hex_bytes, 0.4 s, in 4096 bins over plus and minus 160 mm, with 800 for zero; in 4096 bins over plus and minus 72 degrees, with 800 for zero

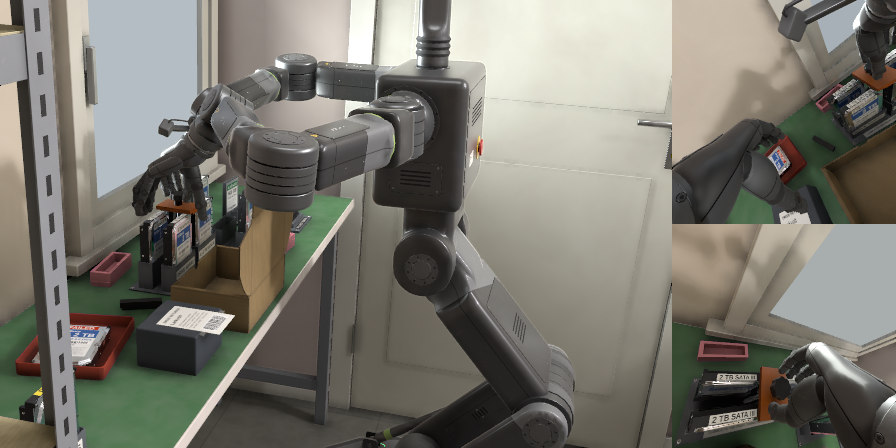R -313 507 1594, 0 100 0, -73 0 68, 44, tips 15 17 125, 22 76 126, 4 76 126, -13 76 121, -28 79 109. L -269 459 1340, 0 100 0, 97 0 -22, 92, tips 15 7 124, 21 -100 125, 4 -101 125, -13 -101 121, -27 -97 106. Base. Camera 1452, 2 33 94, 100 -5 0

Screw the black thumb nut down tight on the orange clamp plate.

7E27ED7FF7FF8003378908008008008008008008008008008008008008008008008008008008008008000A2800800800800800800800800800800800800800800800800800800
